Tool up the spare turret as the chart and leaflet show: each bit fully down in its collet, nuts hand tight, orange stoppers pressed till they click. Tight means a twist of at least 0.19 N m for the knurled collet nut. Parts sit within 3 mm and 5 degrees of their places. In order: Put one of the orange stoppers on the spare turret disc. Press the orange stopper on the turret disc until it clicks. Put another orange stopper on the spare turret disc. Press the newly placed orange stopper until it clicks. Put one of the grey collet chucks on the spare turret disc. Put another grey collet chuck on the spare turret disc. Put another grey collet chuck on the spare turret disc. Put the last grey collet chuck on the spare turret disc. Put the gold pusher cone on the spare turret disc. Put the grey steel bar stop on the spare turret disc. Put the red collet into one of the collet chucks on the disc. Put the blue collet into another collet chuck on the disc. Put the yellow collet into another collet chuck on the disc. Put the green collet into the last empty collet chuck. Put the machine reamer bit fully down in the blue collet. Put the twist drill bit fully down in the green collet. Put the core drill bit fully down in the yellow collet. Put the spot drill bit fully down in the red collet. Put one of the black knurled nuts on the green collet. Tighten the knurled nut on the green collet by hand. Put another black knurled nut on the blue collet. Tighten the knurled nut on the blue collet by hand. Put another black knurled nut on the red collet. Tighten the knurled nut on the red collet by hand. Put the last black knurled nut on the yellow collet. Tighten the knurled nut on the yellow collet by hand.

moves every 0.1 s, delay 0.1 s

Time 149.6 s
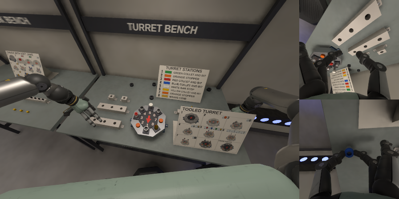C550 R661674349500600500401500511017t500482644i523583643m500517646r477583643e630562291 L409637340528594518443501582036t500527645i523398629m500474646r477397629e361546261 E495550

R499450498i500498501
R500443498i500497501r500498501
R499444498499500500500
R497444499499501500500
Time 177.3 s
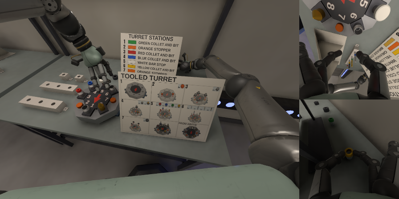C550 R547617435426545549555500584016t500482644i523594636m500516646r477592638e589564322 L450574351533594502492501600036t500527645i523398629m500474646r477397629e390507283 E495550

Ri500493504r500496502
R500497497i500494504m500466482r500496503
R500490495501501500500i500493504r500495503
R503482492
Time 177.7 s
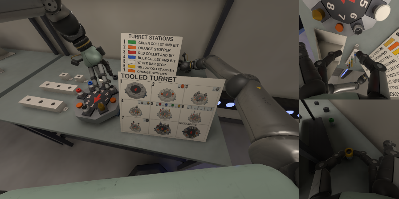C550 R547617435426546549555500583017t500482644i523587641m500516646r477588641e589564322 L450574351533594502492501600036t500527645i523398629m500474646r477397629e390507283 E495550

R511476483503500500500t500522490r500499500
R518473475504499500500i500497501m500467482r500499500
R524475470503496500500i500497501r500498501
R524476466502492500500t500521490i500497501m500467483r500496502
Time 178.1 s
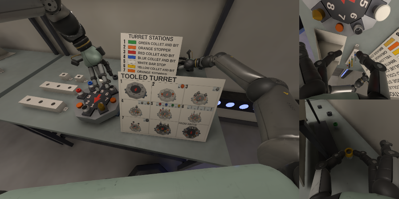C550 R554605426425543550554495584017t500482644i523581644m500516646r477583643e609562312 L450574351533594502492501600036t500527645i523398629m500474646r477397629e389507283 E495550

R519478462501489500500i500497501
R515477458500486501500m500468483
R509477455500484501500r500498501e518481486
R502477454500484500500
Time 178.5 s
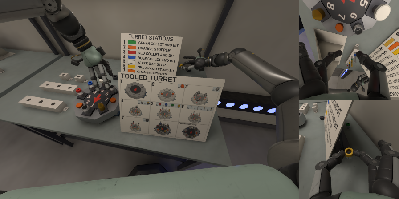C550 R561596409417542536538495593017t500482644i523578645m500516646r477580644e621556303 L450574352533594502492501600036t500527645i523398629m500474646r477397629e389507283 E495550

R494478453499483500500
R488479455498482500500
R482479457498481500500
R477480460499481500500
